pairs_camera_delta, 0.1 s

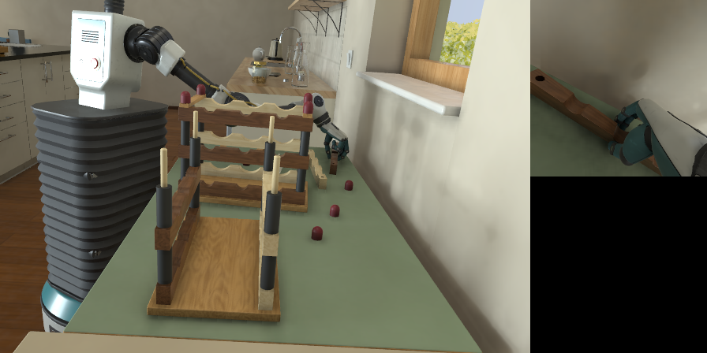R 271 -79 1654, -7 95 32, 98 12 -15, 19, tips 15 29 124, 24 63 125, 7 63 125, -9 38 59, -21 39 53. Base. Camera 455, 7 -95 -32

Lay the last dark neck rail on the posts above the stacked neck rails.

position x=+1 y=-6 z=-2 grip=-14 thumb thumb_x=+1 thumb_y=+16 thumb_z=-5 index index_x=-1 index_y=-9 index_z=-3 middle middle_x=+0 middle_y=-8 middle_z=-3 ring ring_x=+0 ring_y=+0 ring_z=+0 little little_x=+0 little_y=+0 little_z=+0 | base forward=+0 left=+0 turn_left=+0.0
